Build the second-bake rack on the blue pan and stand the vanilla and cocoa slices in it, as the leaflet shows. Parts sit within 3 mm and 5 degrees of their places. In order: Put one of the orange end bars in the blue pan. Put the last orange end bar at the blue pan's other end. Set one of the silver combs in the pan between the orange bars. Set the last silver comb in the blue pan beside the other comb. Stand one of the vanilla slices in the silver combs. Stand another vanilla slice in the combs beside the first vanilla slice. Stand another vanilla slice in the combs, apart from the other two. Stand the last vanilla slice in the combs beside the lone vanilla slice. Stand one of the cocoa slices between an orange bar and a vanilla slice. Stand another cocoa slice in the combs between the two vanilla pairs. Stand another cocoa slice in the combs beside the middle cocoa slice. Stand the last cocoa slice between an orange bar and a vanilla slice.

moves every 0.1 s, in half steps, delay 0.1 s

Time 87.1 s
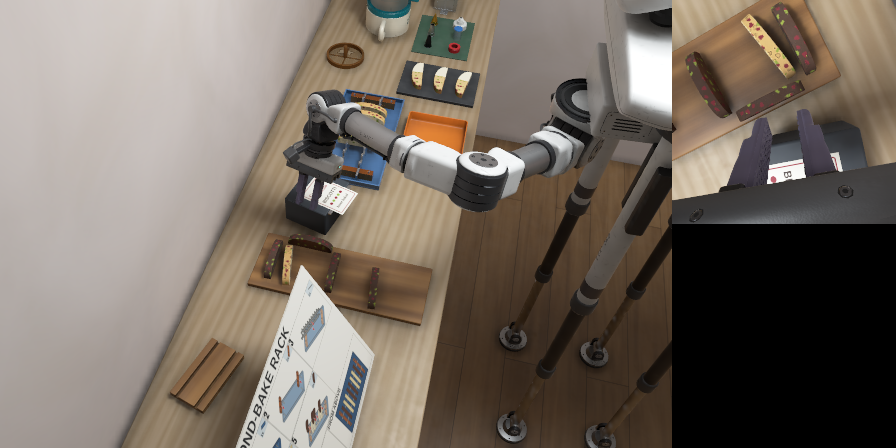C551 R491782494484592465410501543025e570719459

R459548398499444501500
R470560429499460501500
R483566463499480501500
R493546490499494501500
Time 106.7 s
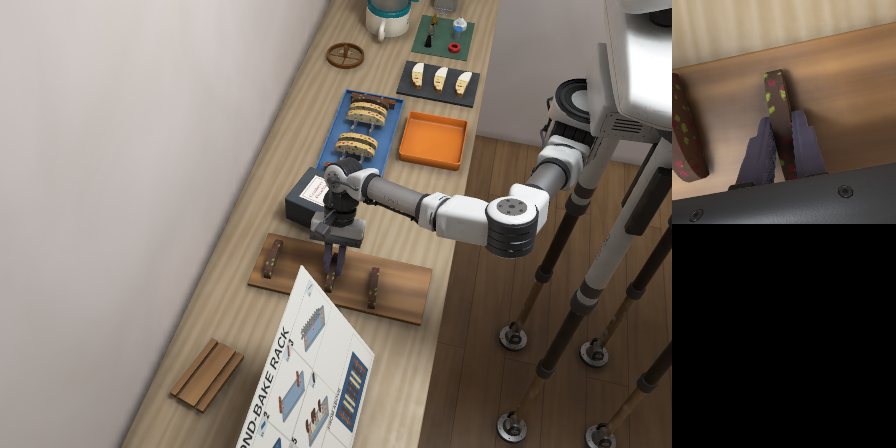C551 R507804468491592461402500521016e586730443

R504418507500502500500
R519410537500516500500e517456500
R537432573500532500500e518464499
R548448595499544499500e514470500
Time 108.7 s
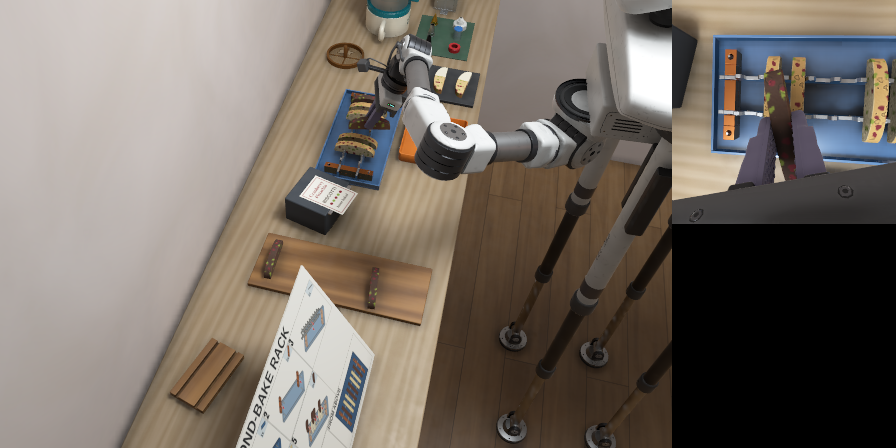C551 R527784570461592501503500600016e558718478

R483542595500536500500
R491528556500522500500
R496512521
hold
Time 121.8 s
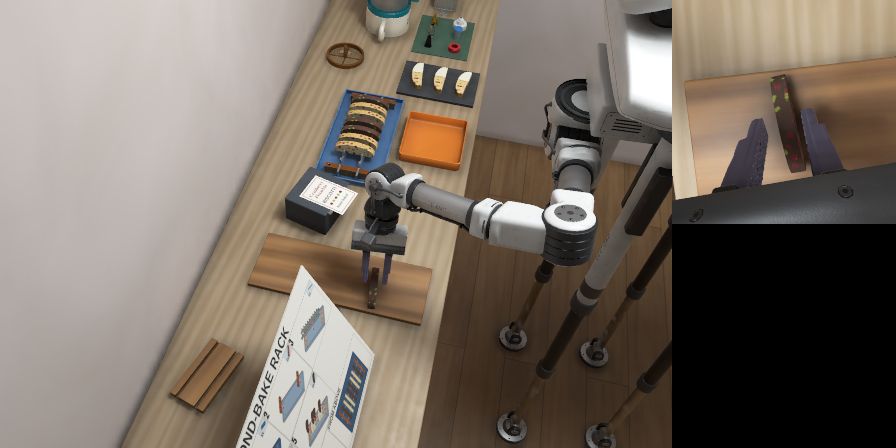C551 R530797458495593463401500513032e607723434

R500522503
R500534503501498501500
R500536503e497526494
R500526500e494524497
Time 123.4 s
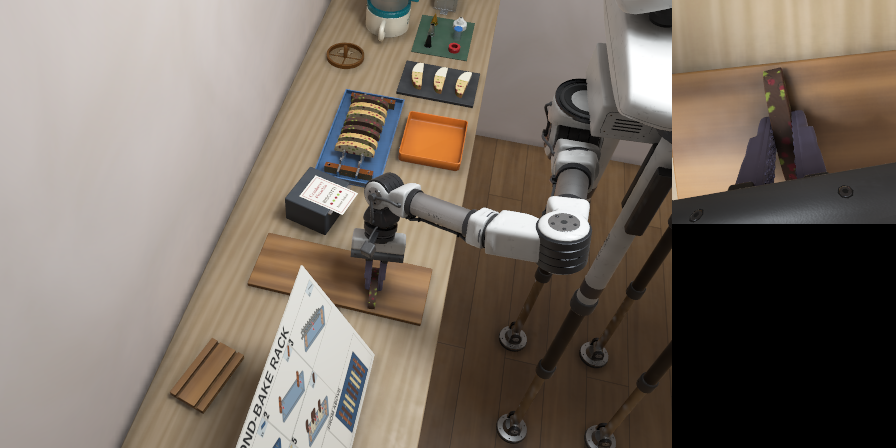C551 R530805459495593463401499512016e606728433

R498418513500506500500
R494414548500524500500
R488442588499544499500
R483460614499558499500
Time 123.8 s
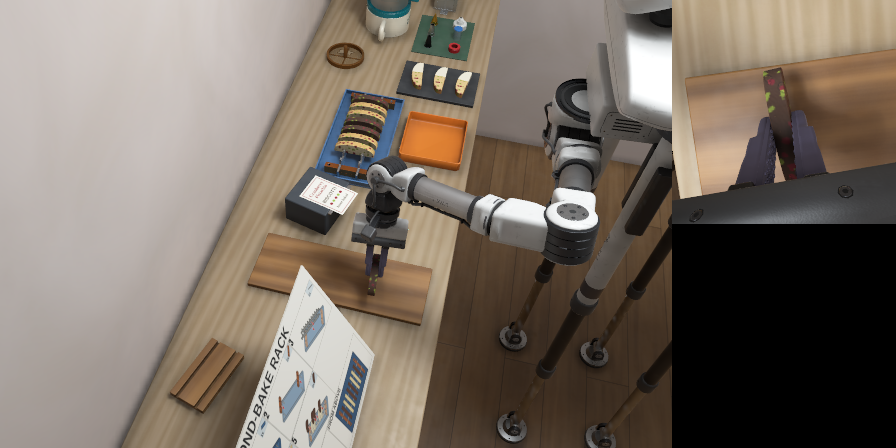C551 R529792462492593464402499519016e607722434

R483464623499562499500
R485466624501562499500
R485466624501562499500
R483468626501562499500
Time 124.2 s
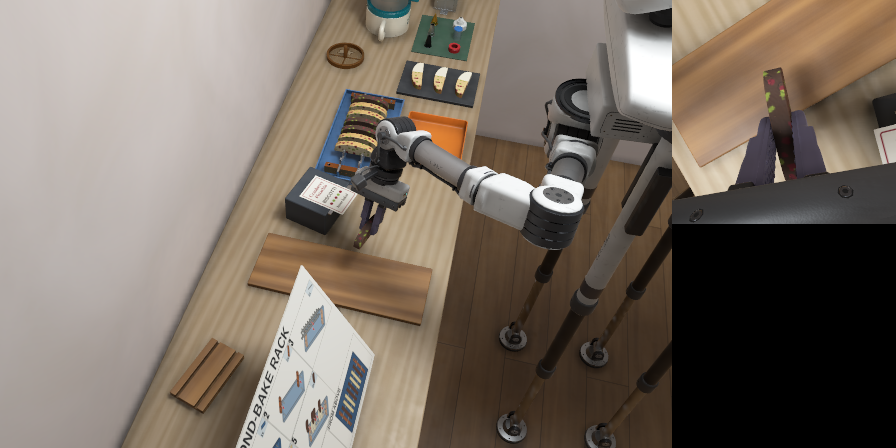C551 R526785487479593469418500557016e599717439

R483470626500562500500
R484478627501562499500
R486486629501562499500
R486498629501562499500
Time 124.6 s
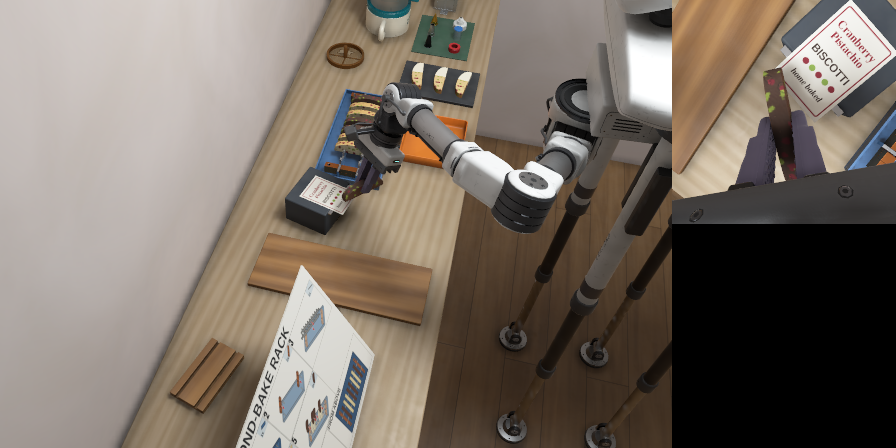C551 R522779512468593481450501587016e587715446

R486508629501562501500
R487526624501562501500
R489544617503562500500
R490558605503556500500
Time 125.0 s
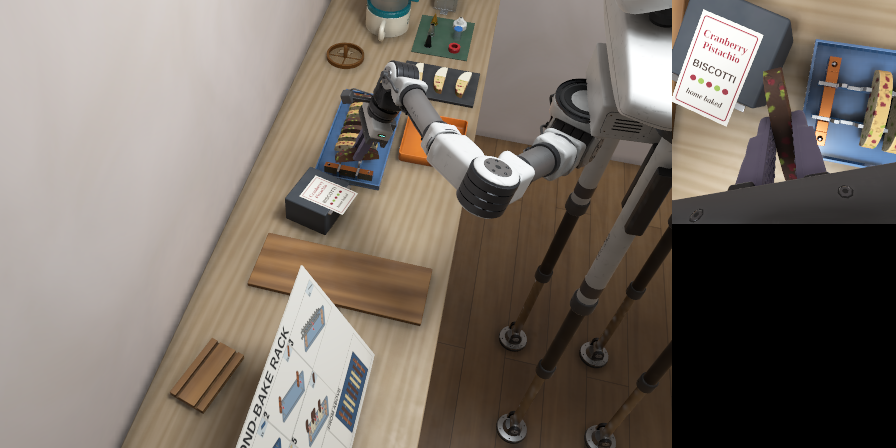C551 R519780538463593496491501600016e573718456

R493562588503548500500
R495542552503530500500
R498516518
hold
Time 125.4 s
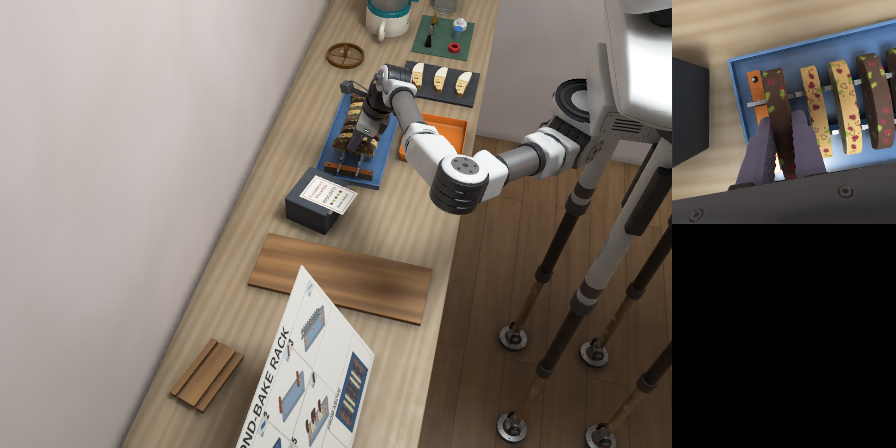C551 R517791556464593509525500597016e564726464

hold
hold
R499516499
R499528499499498499500
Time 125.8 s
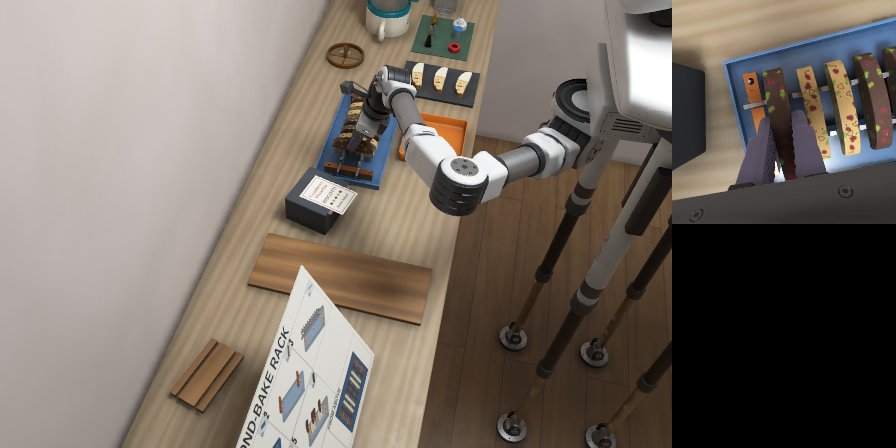C551 R518791556464593510525499597016e564726464

R499534499
R499532499
R500530500
R500528500501500501510
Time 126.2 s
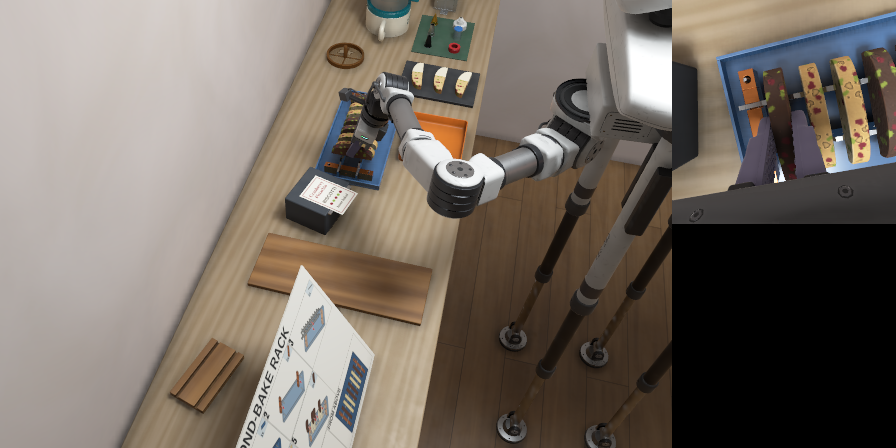C551 R517797556465593509524500597016e563729464

R500518500501500501506
hold
hold
hold
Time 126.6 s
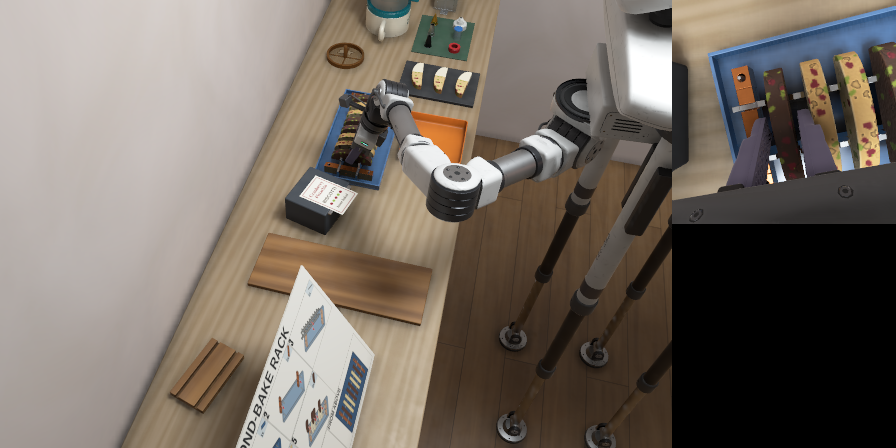C551 R517801556464593510524499597026e563731464

hold
hold
hold
R500468500
R500436506499498501540
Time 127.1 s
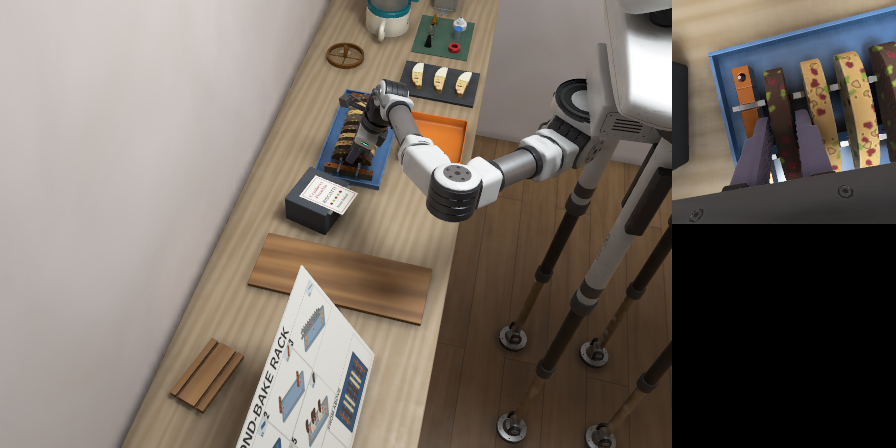C551 R517801556464593510524499597022e563731464

R503418525499494501540
R508420548499488501540
R511422568500482503540
R512422578500480506540
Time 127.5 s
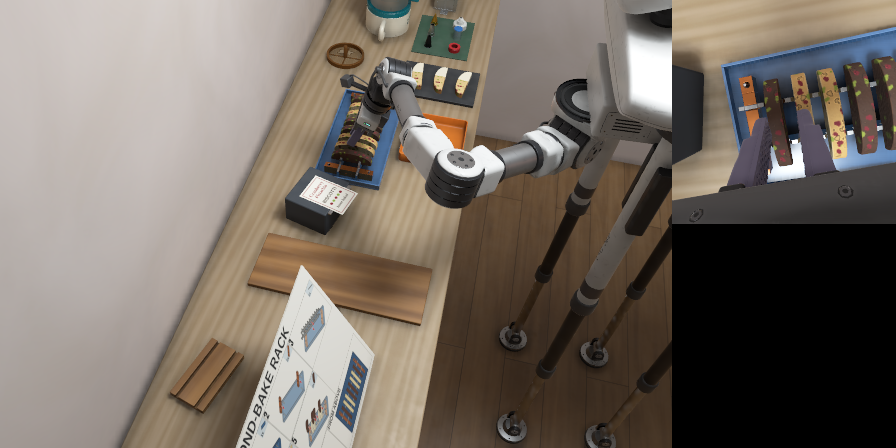C551 R518787560463593508520500598032e561724469

R512426584500480506540
R510432585500480506540e471468593
R512458592501478504535e462504601
R515486592500480503500e462518604
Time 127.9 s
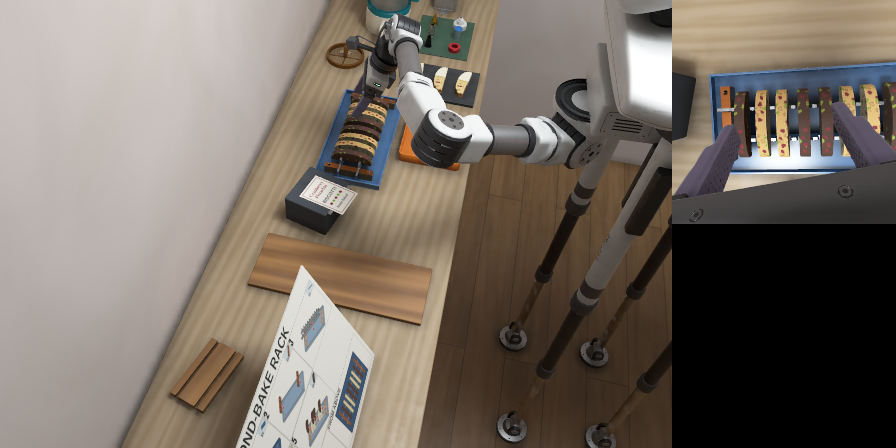C551 R520772577459591502506500600090e555715486

R511502562500488503500
R505502526
hold
hold
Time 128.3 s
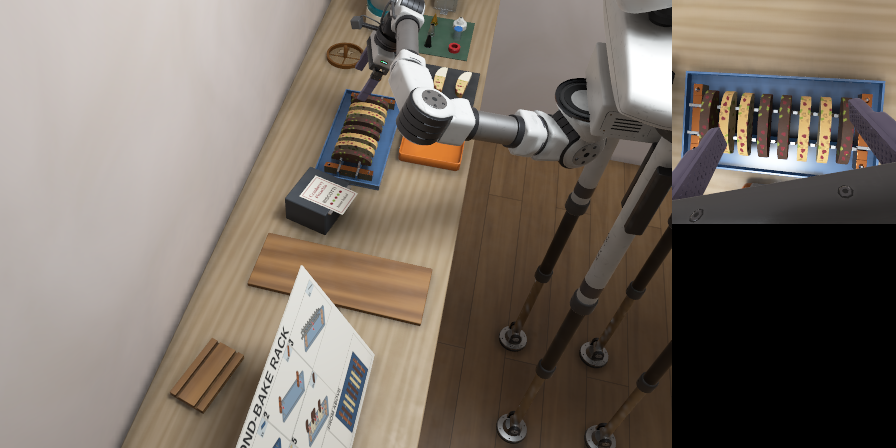C551 R522770590458591498496501600110e550717500

hold
hold
R499500499
hold
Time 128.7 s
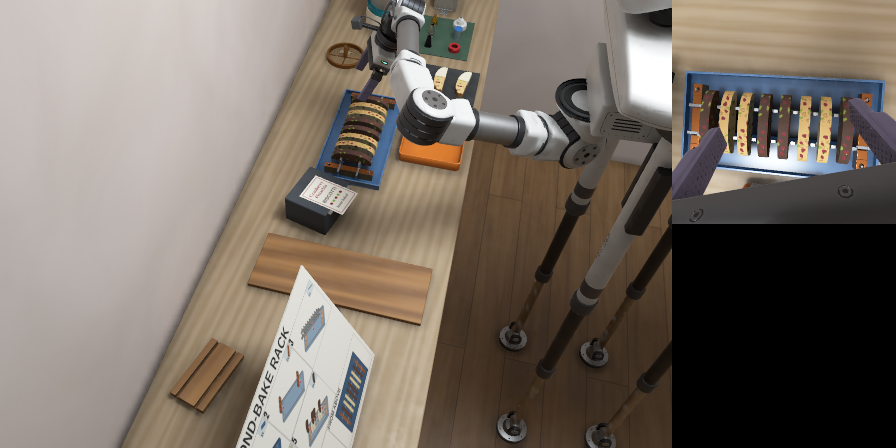C551 R522770589458591498497500600110e550717500

hold
hold
hold
hold
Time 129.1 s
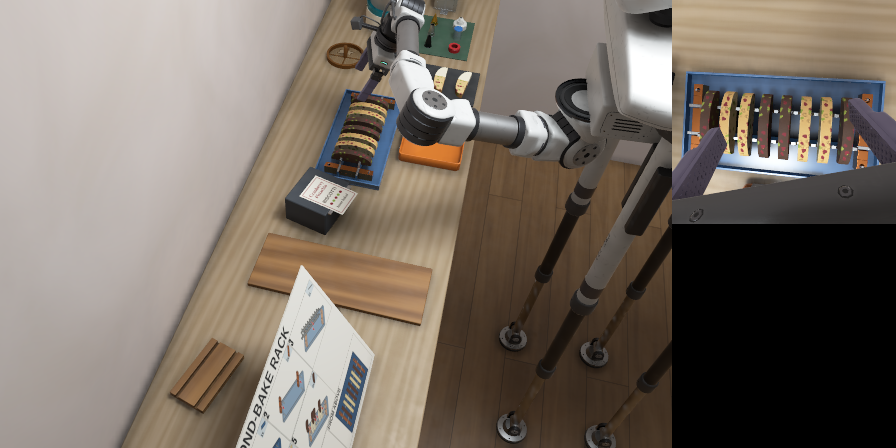C551 R522770589458591498497500600110e550717500

hold
hold
hold
hold
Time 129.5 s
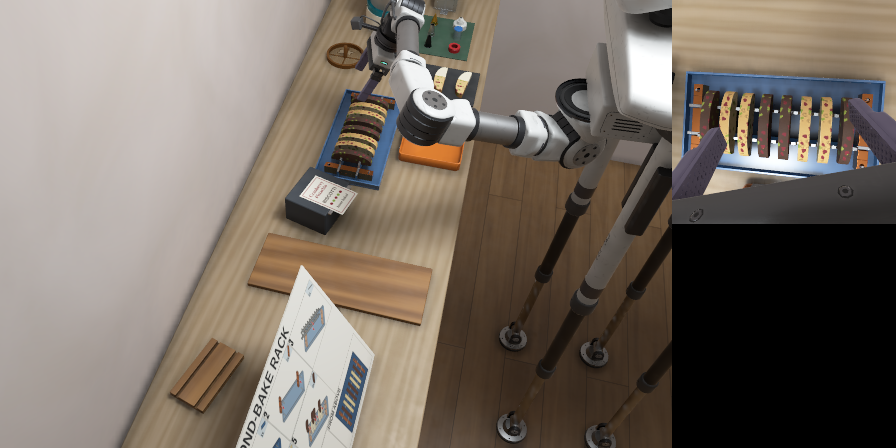C551 R522770589458591498497500600110e550717500

done
